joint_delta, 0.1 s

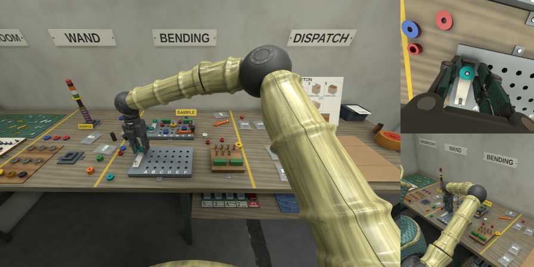R joints 117 -10 67 82 -58 -69 80, 629 352 838, 0 1 -100, 2 -100 -1, 36. Torso joints 459. Base. Head 7 37. Camera 137 10 1322, 79 10 -60, 12 -99 0

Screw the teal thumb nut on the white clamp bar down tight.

R473508529498462470261500 T501
